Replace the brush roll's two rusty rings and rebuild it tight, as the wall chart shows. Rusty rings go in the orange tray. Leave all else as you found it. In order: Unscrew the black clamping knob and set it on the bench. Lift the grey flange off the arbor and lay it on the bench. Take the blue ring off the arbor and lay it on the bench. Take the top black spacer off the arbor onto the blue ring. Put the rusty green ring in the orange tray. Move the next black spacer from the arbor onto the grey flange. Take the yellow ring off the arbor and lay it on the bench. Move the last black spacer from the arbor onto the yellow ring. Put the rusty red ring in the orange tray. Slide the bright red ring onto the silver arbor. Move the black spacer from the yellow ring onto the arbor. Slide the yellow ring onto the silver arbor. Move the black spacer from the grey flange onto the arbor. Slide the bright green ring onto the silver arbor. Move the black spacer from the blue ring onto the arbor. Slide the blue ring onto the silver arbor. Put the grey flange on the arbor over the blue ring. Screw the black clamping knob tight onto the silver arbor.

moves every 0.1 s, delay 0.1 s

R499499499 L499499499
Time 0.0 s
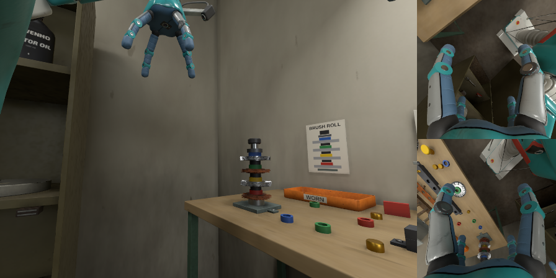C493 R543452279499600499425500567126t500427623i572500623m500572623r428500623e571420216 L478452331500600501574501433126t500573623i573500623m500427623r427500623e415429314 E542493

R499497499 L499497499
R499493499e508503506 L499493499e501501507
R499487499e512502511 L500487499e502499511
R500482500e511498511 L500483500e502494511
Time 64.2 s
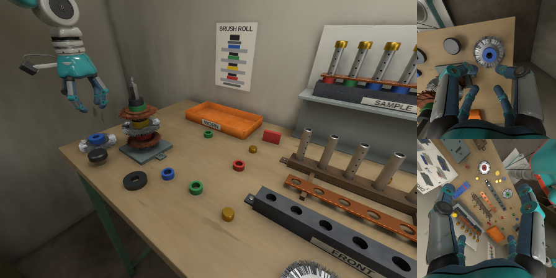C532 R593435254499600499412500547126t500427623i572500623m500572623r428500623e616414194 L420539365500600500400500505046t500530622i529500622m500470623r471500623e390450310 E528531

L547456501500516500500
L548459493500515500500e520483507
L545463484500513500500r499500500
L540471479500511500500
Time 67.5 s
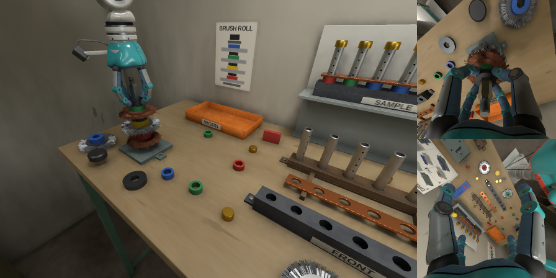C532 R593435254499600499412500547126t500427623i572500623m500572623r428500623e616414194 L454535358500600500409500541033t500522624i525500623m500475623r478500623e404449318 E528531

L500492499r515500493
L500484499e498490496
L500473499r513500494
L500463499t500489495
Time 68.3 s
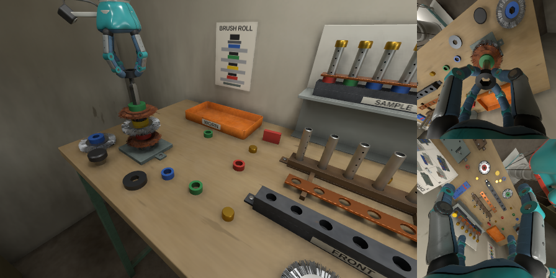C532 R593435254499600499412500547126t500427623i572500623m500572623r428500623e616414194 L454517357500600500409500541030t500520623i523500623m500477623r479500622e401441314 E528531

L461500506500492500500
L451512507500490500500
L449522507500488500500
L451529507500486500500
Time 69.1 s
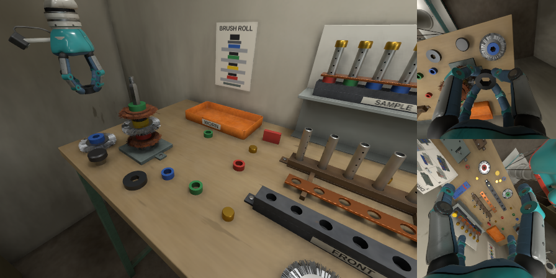C532 R593435254499600499411500547126t500427623i572500623m500572623r428500623e616414194 L421533363500600500400500510030t500520623i523500623m500477623r479500622e388447307 E528531

L490553501500488500500t500487494i481500491m501519491r516500492
L495547500500491500500t500485493i479500490m501521490r518500491
L498536499501494501500t500487494i482500491m501518491r516500492
L499525499t500486494i481500491m501519491r517500492
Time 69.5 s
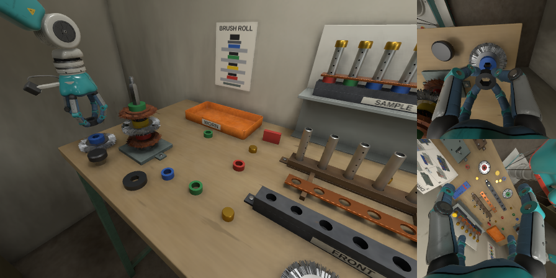C532 R593435254499600499412500547126t500427623i572500623m500572623r428500623e616414193 L416555363500600499400500493029t500520623i522500623m500477623r479500622e392457312 E528531

L500516499m501519491
L500510500m501519491
hold
Lt500485493i480500490m501520491r518500491
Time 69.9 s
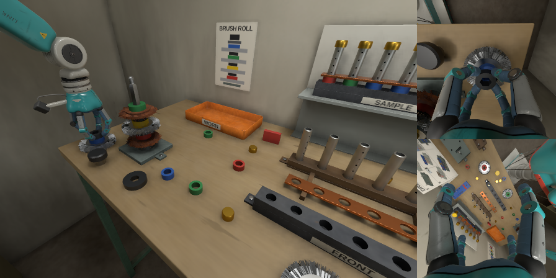C532 R593435254499600499412500547126t500427623i572500623m500572623r428500623e616414193 L416564363500600500400500490029t500520623i522500623m500477623r479500622e395461315 E528531

Li479500490m501521490r519500491
Lm501521490
Lt500488495i484500493m501516493r515500494
Lt500496498i494500498m500506498r505500498
Lt500501500i501500500m500499500r499500500
L500499499t500502500i502500500m500498500r498500500
Lt500503500i503500500m500497500r497500500
Lt500504500i504500500m500496500r496500500
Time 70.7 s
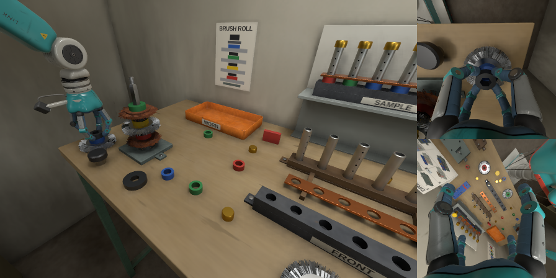C532 R593435254499600499412500547126t500427623i572500623m500572623r428500623e616414194 L416564363500600501400500490033t500522623i524500623m500475623r477500623e394461315 E528531

L499497499t500511500i510500500m500491500r490500500
L499487500i507500500m500493500r492500500
L500474500500501499500m500496500
L502459500500504499500
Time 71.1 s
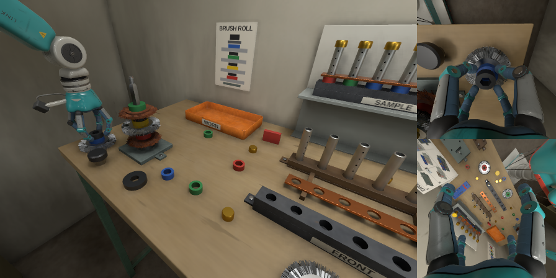C532 R593435254499600499412500547126t500427623i572500623m500572623r428500623e616414193 L416562363500600500400500490049t500531623i531500623m500469623r470500623e394460314 E528531

L505447501500508500500
L512440503500511500500
L520440504500514500500e500476493
L532447506499515500500e511481502
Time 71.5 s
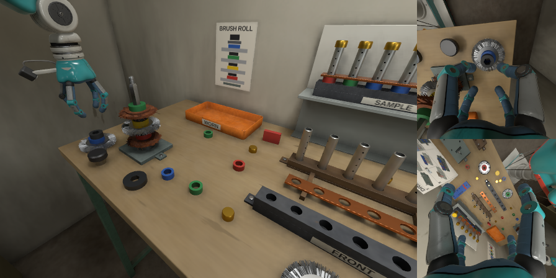C532 R593435254499600499412500547126t500427623i572500623m500572623r428500623e616414194 L418542364500600501400500501052t500533623i533500623m500468623r468500623e389451309 E528531

L543454507499516500500
L550459501500516500500
L550462491500515500500
L545469482500513500500
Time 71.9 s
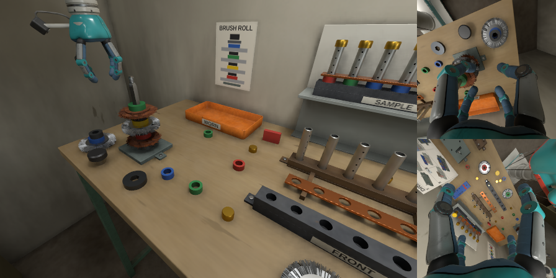C532 R593435254499600499411500547126t500427623i572500623m500572623r428500623e616414193 L435521366500600500403500523052t500533623i533500623m500468623r468500623e395444311 E528531

L538479478500511500500
L528499481500508500500
L518521487500505500500
L508540494
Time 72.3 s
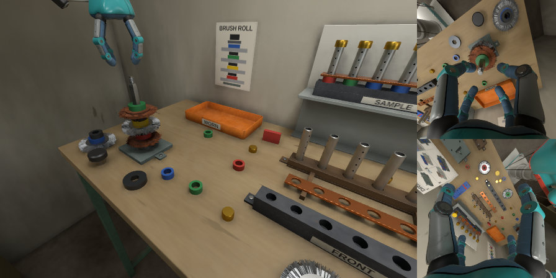C532 R593435254499600499411500547126t500427623i572500623m500572623r428500623e616414194 L452513359500600500408500539052t500533623i533500623m500468623r468500623e400440313 E528531

L502549498e510516511
L499545499e509514509
L499533499
L499521499
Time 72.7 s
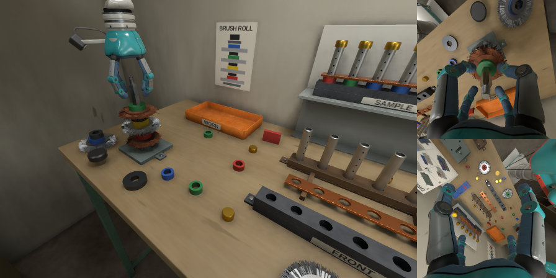C532 R593435254499600499411500547126t500427623i572500623m500572623r428500623e616414193 L455532357500600500409500541052t500533623i533500623m500468623r468500623e405446317 E528531

L499512499
hold
L500500499
hold
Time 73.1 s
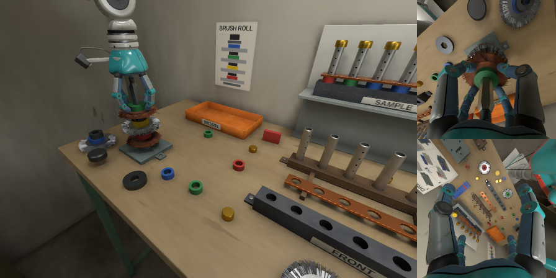C532 R593435254499600499412500547126t500427623i572500623m500572623r428500623e616414193 L454539357500600500409500541052t500533623i533500623m500468623r468500623e406449318 E528531

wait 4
L499499499t500495499i496500500m500505500r504500500
L498500499t500495499
Lt500495500i496500500
Lt500496500i496500500m500505500r504500500
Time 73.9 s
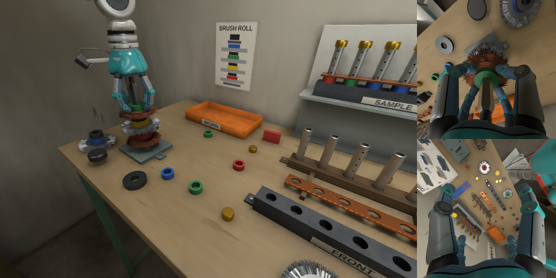C532 R593435254499600499412500547126t500427623i572500623m500572623r428500623e616414194 L454539357500600500409500541045t500529623i530500623m500471623r471500623e406449318 E528531

Lt500496500i496500500m500504500
Lt500501500i496500500m500504500r504500500
Li496500500m500499500r504500500
Lt500501500i500500501m500501500r499500500
Lt500493498i492500497m500509497r507500497
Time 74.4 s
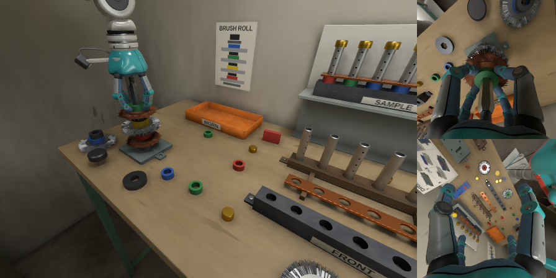C532 R593435254499600499411500547126t500427623i572500623m500572623r428500623e616414194 L454539357500600500409500541041t500528623i526500623m500474623r474500623e406449318 E528531

Lt500487496i484500493m500517493r515500494
Lt500484494i479500490m500522490r521500491
L500498500
L500491500
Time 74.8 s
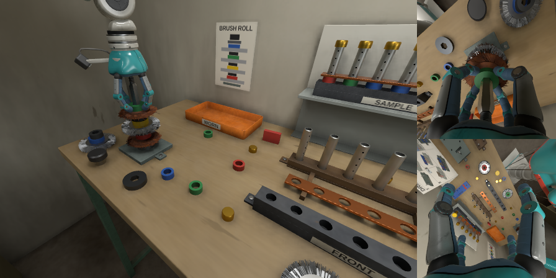C532 R593435254499600499412500547126t500427623i572500623m500572623r428500623e616414194 L454539357500600500409500541035t500525622i524500622m500476622r475500622e406449318 E528531

L500482500
L500468499
L499457499
L499447499
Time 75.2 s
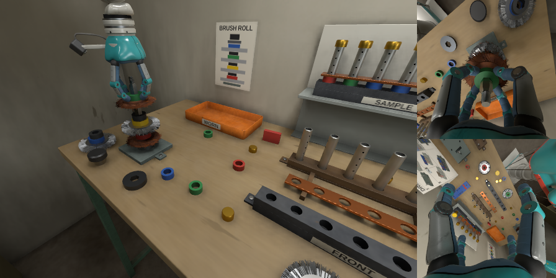C532 R593435254499600499412500547126t500427623i572500623m500572623r428500623e616414193 L454530357500600500409500541035t500525622i524500622m500476622r476500622e404446317 E528531

L499443500
L496450504500498500500
L490464509500496500500
L481487517500493500500
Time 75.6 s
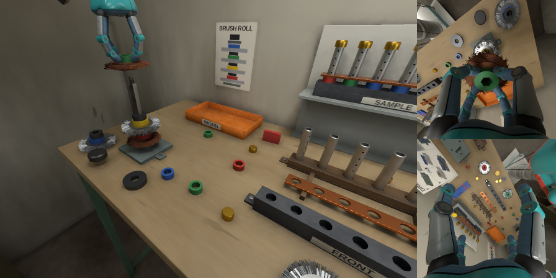C532 R593435254499600499412500547126t500427623i572500623m500572623r428500623e616414194 L453509359500600501408500539035t500525622i524500622m500476622r475500622e400439313 E528531

L472507525500490500500e498505501
L463523528499486500500e498510503
L459531526500483500500
L455535519500481500500
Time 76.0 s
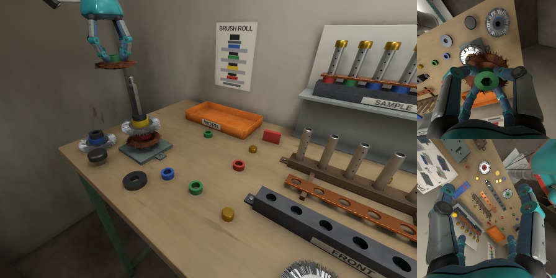C532 R593435254499600499411500547126t500427623i572500623m500572623r428500623e616414193 L440514369500600499403500523035t500525622i524500622m500476622r475500622e399441312 E528531

L452535512501480500500
L453538505501481500500
L458542500500482500500
L470546499500485500500
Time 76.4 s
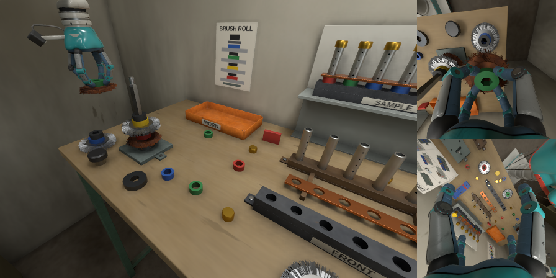C532 R593435254499600499412500547126t500427623i572500623m500572623r428500623e616414193 L420531373500600500400500494035t500525622i524500622m500476622r475500622e395449312 E528531

L481546499500488501500
L491537499500492501500
L497525499501495500500
L499512499i481499492r519499492
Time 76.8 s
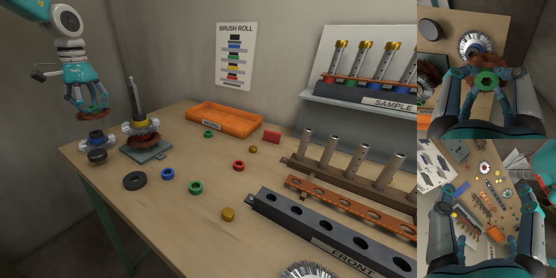C532 R593435254499600499412500547126t500427623i572500623m500572623r428500623e616414193 L413549373500600500402500479035t500525622i524500622m500476622r475500622e395457314 E528531

hold
hold
hold
B500500497
Li481499492r519499491 B500500489
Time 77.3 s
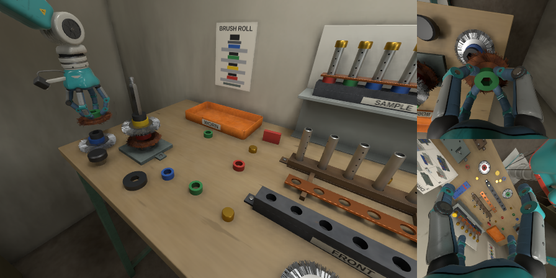C532 R593435254499600499412500547126t500427623i572500623m500572623r428500623e616414193 L413552373500600500403500478035t500525622i524500622m500476622r475500622e395459315 E528531

L500498499i481499492r519499491 B500500475
L502498499i481499492r519499492 B500500461
R500499497 Li481499492r519499492 B500498450
R501499499 L501498501i481499492r519499492 B500497441
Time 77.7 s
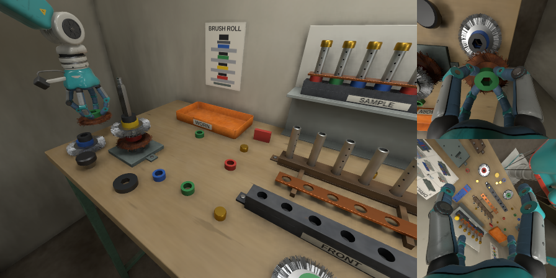C532 R593435254499600499412500547126t500427623i572500623m500572623r428500623e616415194 L413552373500600500402500478035t500525622i524500622m500476622r475500622e396459315 E528531

R501499500 Li481499492r519499492 B500496433
L501498500i481499492r519499492 B500494428
Li481499492r519499492 B500492425
R501499499 L501498500i481499492r519499491 B500489425
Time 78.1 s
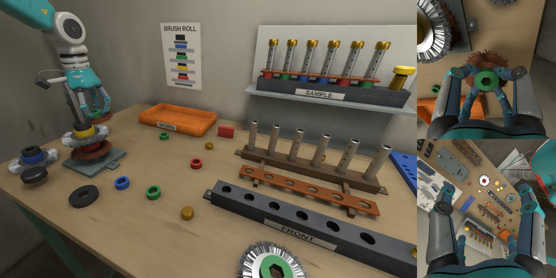C532 R593435253499600499412500547126t500427623i572500623m500572623r428500623e616415193 L413551373500600500403500478035t500525622i524500622m500476622r475500622e396459315 E528531

Li481498492r519499491 B500487425
Li481498492r519498492 B500485429
Li481498492r519498492 B501482436
Li481498492r519498492 B501480443
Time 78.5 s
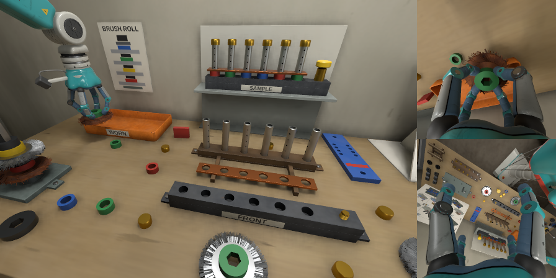C532 R593435253499600499412500547126t500427623i572500623m500572623r428500623e616415193 L414551374500600500402500478035t500525622i524500623m500476622r475500622e396459315 E528531

R500499500 Li481498492r519498492 B502478453
L497499499i481498492r519498492 B503477462
L500498499t500486494i481498492r519498492 B504475473
Li481498492r519498492 B504474491
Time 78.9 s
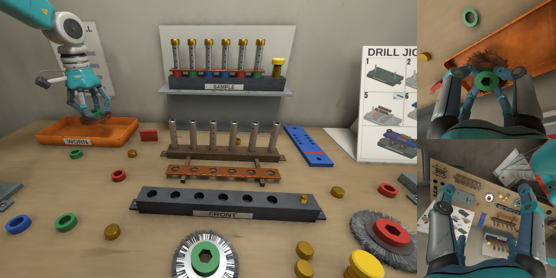C532 R593435253499600499411500547126t500427623i572500623m500572623r428500623e617415193 L414551374500600501402500478035t500525622i524500623m500476622r475500622e396459315 E528531

R499499501 L498498499i481498492r519498492
Li481498492r519498492
Li481498492r519498491
Li481498492r519498492
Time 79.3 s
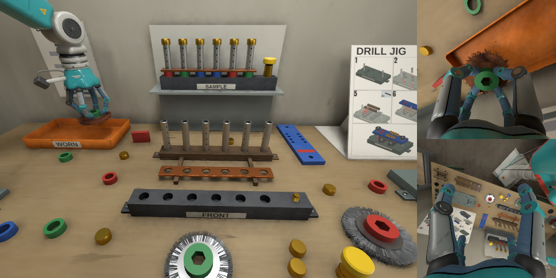C532 R593435253499600499411500547126t500427623i572500623m500572623r428500623e616415193 L413551373500600500403500478035t500525622i524500623m500476622r475500622e395459315 E528531

Li481498492r519498492
Li481498492r519498492
L499498498i482498492r519498492
Li482498492r519498492
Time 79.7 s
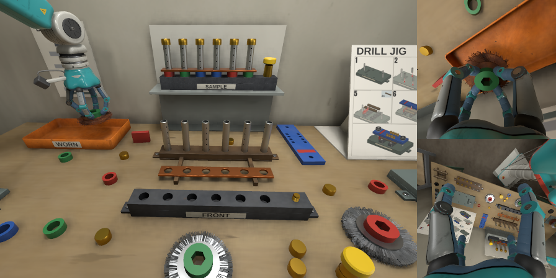C532 R593435254499600499412500547126t500427623i572500623m500572623r428500623e616415193 L413551373500600500403500478035t500525622i524500623m500476622r475500622e395459315 E528531

Li482498492r519498492
Li481498492r519498492 B500500500
L496504497i482498492r519498492
L493510493500499500500i482498492r519498492
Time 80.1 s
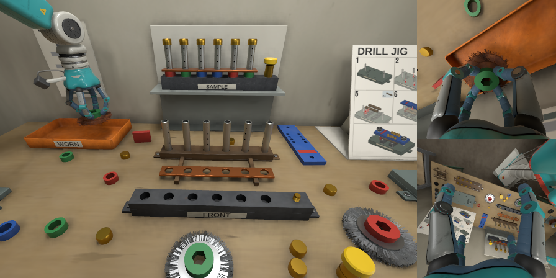C532 R593435254499600499411500546126t500427623i572500623m500572623r428500623e616414193 L412552373500600500403500478035t500525622i524500623m500476622r475500622e395459314 E528531

L490519494i482498492r519498491
L494526498i482498492r519498492
L497525498i482498492m500520491r519498492
L498518498i482498492r519498492
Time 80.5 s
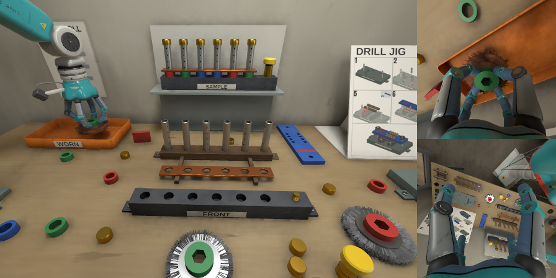C532 R593435253499600499412500547126t500427623i572500623m500572623r428500623e616415193 L410560371500600500403500477035t500525622i524500623m500476622r475500622e395463315 E528531

L499512499i482497492r519498491
L501509499i482497492r519497491
L501504500i482497492r519497491
Li482497492r519497492
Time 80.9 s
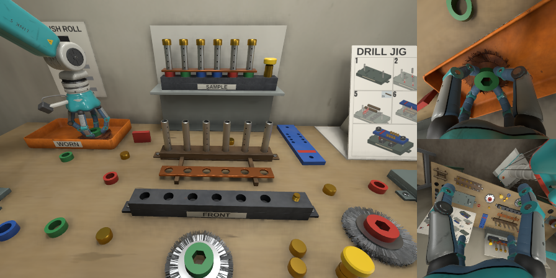C532 R593435253499600499411500547126t500427623i572500623m500572623r428500623e616415194 L409566371500600500403500477035t500525622i524500622m500476622r476500622e397468317 E528531

Li482497493r519497492
Li482497493r519497492
Li482497493r519497492
L500503498t500492497i490498497m500512496r511498496
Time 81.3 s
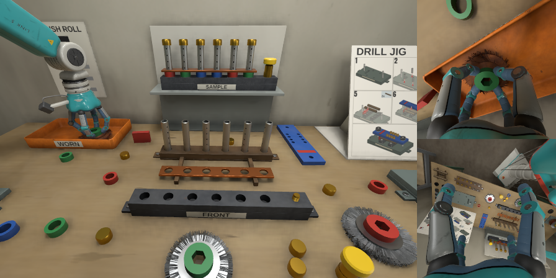C532 R593435253499600499412500547126t500427623i572500623m500572623r428500623e616415194 L410566372500600500403500477035t500524622i524500622m500476622r476500622e397468317 E528531

L500502498t500499500i499500500m500501500r501500500
Lt500501500i501500500m500499500r499500500
Lt500503500i503500500m500497500r498500500
Lt500504500i504500500m500497500r497500500
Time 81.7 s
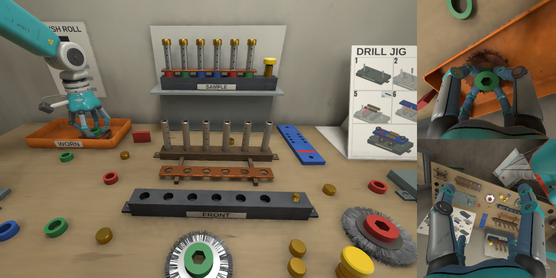C532 R593435253499600499412500547126t500427623i572500623m500572623r428500623e616415194 L410566371500600500403500477037t500526623i525500623m500475623r474500623e397468317 E528531

Lm500497500r497500500
L499498498m500497500r497500500
L499491498t500503500i503500500m500497500r497500500
L499482500m500497500
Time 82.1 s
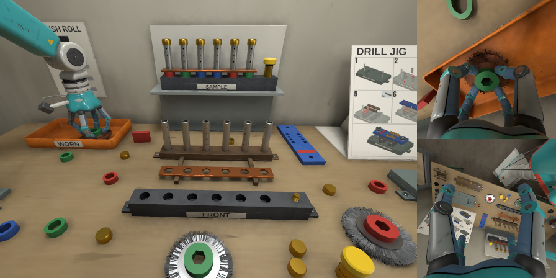C532 R593435253499600499412500547126t500427623i572500623m500572623r428500623e616415193 L410566371500600500403500477043t500528622i528500622m500472622r472500622e397467317 E528531

L500473500t500501500i502500500
L500472499t500501501r499500501
L500476499i501500501m500499501
L500484499r499500501
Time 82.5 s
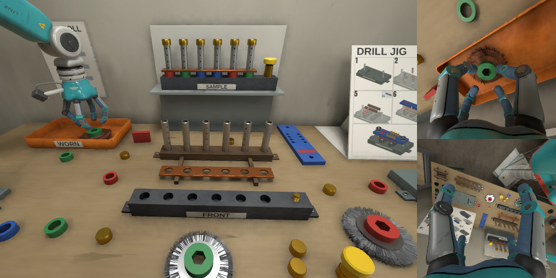C532 R593435253499600499412500547126t500427623i572500623m500572623r428500623e616415193 L410557371500600500403500477047t500531622i530500622m500470623r470500622e394462315 E528531

L500492499
hold
hold
Lt500498501
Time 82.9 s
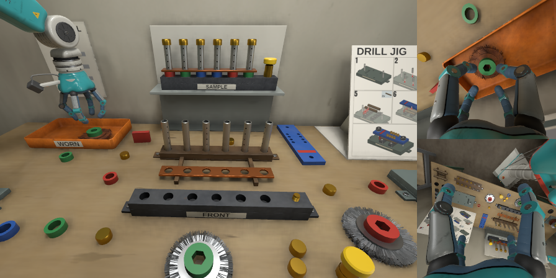C532 R593435253499600499411500547126t500427623i572500623m500572623r428500623e616415193 L410553371500600500403500477049t500531623i531500623m500469623r469500623e393459314 E528531

Lt500485502i498500503m500502503r504500503
Lt500468499i493500506m500507505r508500506
Lt500454490i489500506m500511506r511500506
Lt500460486i489500504m500511504r511500504
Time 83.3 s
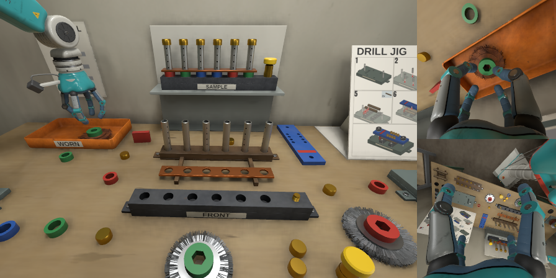C532 R593435253499600499412500547126t500427623i572500623m500572623r428500623e616415193 L410553371500600500403500477035t500518625i530500626m500470626r471500626e393459314 E528531

hold
hold
Lt500497497i495500500r504500500
Lt500501500i494500495m500509494r507500494
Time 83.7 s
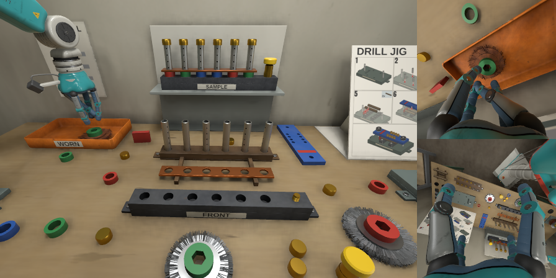C532 R593435253499600499412500547126t500427623i572500623m500572623r428500623e616415193 L410553371500600500403500477000t500482615i520500630m500477631r480500630e393459314 E528531

Lt500510506i494500482m500509481r505500482
Lt500513507i497500467m500505467r501500467
Lt500516508i506500466m500502467r493500467
Li510500477m500502472r491500478
